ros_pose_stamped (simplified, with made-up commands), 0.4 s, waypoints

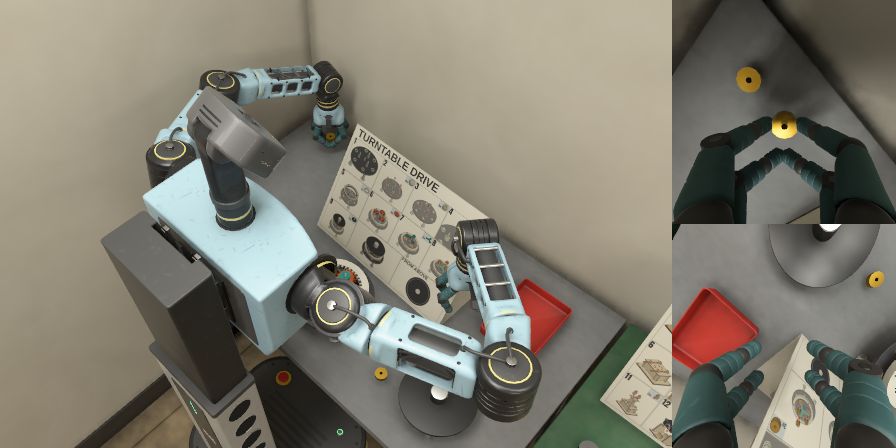R 363 -295 151, 0 0 -100, -71 70 0, 46, tips 19 -31 131, 19 31 131, -19 31 131, -19 -31 131. L 586 325 46, 0 0 -100, 71 -71 0, 21, tips 18 19 130, 19 -18 131, -19 -7 127, -19 5 126. Base. Camera -288 -620 1310, 42 45 -79, 70 -71 -4
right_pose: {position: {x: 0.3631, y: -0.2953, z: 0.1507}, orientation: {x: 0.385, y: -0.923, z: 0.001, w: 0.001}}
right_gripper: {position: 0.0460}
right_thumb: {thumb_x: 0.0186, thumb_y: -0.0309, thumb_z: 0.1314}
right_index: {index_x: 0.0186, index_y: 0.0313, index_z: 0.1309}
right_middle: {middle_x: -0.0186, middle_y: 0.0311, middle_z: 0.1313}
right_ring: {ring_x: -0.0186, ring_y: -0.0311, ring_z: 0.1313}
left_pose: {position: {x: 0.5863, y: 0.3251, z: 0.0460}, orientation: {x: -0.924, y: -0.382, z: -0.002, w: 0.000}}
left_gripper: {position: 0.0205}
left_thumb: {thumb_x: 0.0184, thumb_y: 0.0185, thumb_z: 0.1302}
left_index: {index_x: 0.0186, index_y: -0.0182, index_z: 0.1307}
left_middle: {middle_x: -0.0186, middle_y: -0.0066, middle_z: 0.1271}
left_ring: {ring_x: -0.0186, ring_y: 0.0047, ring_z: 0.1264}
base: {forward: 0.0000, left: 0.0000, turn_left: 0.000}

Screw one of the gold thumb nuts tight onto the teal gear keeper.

right_pose: {position: {x: 0.3630, y: -0.2954, z: 0.1507}, orientation: {x: 0.385, y: -0.923, z: 0.001, w: 0.000}}
right_gripper: {position: 0.0459}
right_index: {index_x: 0.0186, index_y: 0.0310, index_z: 0.1309}
right_middle: {middle_x: -0.0186, middle_y: 0.0307, middle_z: 0.1310}
right_ring: {ring_x: -0.0186, ring_y: -0.0307, ring_z: 0.1310}
left_pose: {position: {x: 0.5564, y: 0.2655, z: 0.1738}, orientation: {x: -0.974, y: -0.227, z: 0.001, w: 0.000}}
left_gripper: {position: 0.0059}
left_thumb: {thumb_x: 0.0184, thumb_y: 0.0047, thumb_z: 0.1255}
left_index: {index_x: 0.0186, index_y: 0.0049, index_z: 0.1206}
left_middle: {middle_x: -0.0186, middle_y: 0.0036, middle_z: 0.1218}
left_ring: {ring_x: -0.0186, ring_y: -0.0045, ring_z: 0.1215}
base: {forward: -0.0001, left: 0.0000, turn_left: 0.000}
